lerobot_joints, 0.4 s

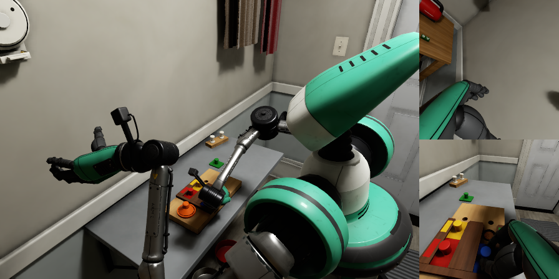R joints 99 -2 -114 95 -111 111 21, 446 3 51, 53 -4 -85, -6 -100 1, 6, tips 16 32 124, 16 59 126, 7 45 63, -10 43 56, -22 42 51. L joints 38 52 13 135 22 -98 140, 493 397 456, 99 -14 -4, -12 -93 35, 96, tips 15 12 123, 21 -106 124, 4 -106 125, -13 -107 122, -28 -104 102. Torso joints 230. Base. Camera -78 595 771, 57 -65 -50, -76 -65 -1
{"right_j1.pos": 98.8, "right_j2.pos": -1.7, "right_j3.pos": -113.6, "right_j4.pos": 94.9, "right_j5.pos": -110.8, "right_j6.pos": 110.5, "right_j7.pos": 21.4, "right_grip.pos": 6, "right_thumb_x.pos": 15.6, "right_thumb_y.pos": 31.6, "right_thumb_z.pos": 124.0, "right_index_x.pos": 16.1, "right_index_y.pos": 59.3, "right_index_z.pos": 125.7, "right_middle_x.pos": 6.7, "right_middle_y.pos": 45.0, "right_middle_z.pos": 62.7, "right_ring_x.pos": -9.7, "right_ring_y.pos": 43.3, "right_ring_z.pos": 55.7, "right_little_x.pos": -21.8, "right_little_y.pos": 41.7, "right_little_z.pos": 51.0, "left_j1.pos": 38.3, "left_j2.pos": 52.4, "left_j3.pos": 12.8, "left_j4.pos": 135.5, "left_j5.pos": 21.8, "left_j6.pos": -98.1, "left_j7.pos": 139.7, "left_grip.pos": 100, "left_thumb_x.pos": 15.1, "left_thumb_y.pos": 12.0, "left_thumb_z.pos": 123.1, "left_index_x.pos": 21.1, "left_index_y.pos": -105.6, "left_index_z.pos": 124.2, "left_middle_x.pos": 4.0, "left_middle_y.pos": -106.2, "left_middle_z.pos": 125.3, "left_ring_x.pos": -12.6, "left_ring_y.pos": -106.9, "left_ring_z.pos": 121.5, "left_little_x.pos": -28.1, "left_little_y.pos": -104.4, "left_little_z.pos": 102.2, "t1.pos": 230.3, "forward.pos": 0.0, "left.pos": 0.0, "turn_left.pos": 0.0}

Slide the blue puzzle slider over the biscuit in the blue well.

{"right_j1.pos": 98.7, "right_j2.pos": -1.6, "right_j3.pos": -113.8, "right_j4.pos": 94.9, "right_j5.pos": -111.1, "right_j6.pos": 110.3, "right_j7.pos": 21.4, "right_grip.pos": 8, "right_thumb_x.pos": 15.6, "right_thumb_y.pos": 29.3, "right_thumb_z.pos": 124.1, "right_index_x.pos": 15.8, "right_index_y.pos": 61.4, "right_index_z.pos": 125.7, "right_middle_x.pos": 6.6, "right_middle_y.pos": 44.5, "right_middle_z.pos": 63.1, "right_ring_x.pos": -9.9, "right_ring_y.pos": 42.7, "right_ring_z.pos": 56.0, "right_little_x.pos": -21.3, "right_little_y.pos": 41.2, "right_little_z.pos": 51.4, "left_j1.pos": 38.0, "left_j2.pos": 52.3, "left_j3.pos": 12.9, "left_j4.pos": 135.6, "left_j5.pos": 21.7, "left_j6.pos": -97.9, "left_j7.pos": 139.7, "left_grip.pos": 100, "left_thumb_x.pos": 15.0, "left_thumb_y.pos": 11.9, "left_thumb_z.pos": 123.1, "left_index_x.pos": 21.1, "left_index_y.pos": -105.6, "left_index_z.pos": 124.2, "left_middle_x.pos": 4.0, "left_middle_y.pos": -106.2, "left_middle_z.pos": 125.3, "left_ring_x.pos": -12.6, "left_ring_y.pos": -106.9, "left_ring_z.pos": 121.5, "left_little_x.pos": -28.1, "left_little_y.pos": -104.4, "left_little_z.pos": 102.2, "t1.pos": 230.9, "forward.pos": 0.0, "left.pos": 0.1, "turn_left.pos": 0.0}
